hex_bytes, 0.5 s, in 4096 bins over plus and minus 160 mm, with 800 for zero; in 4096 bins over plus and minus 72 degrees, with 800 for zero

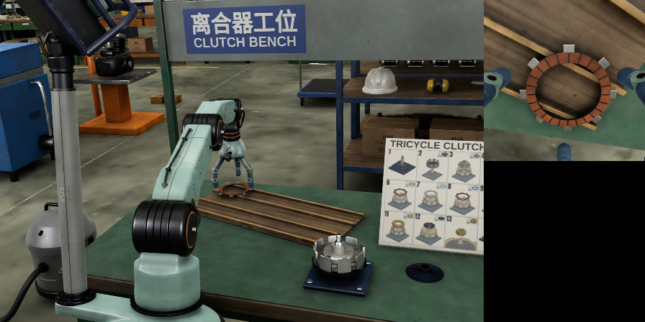R -73 719 1788, 0 100 0, -78 0 63, 122, tips 0 -69 147, 59 34 147, -60 34 147. Base. Camera 772, -2 34 94, 100 7 0

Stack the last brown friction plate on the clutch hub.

7DF850817800800800251800800800800800800800800800800800800
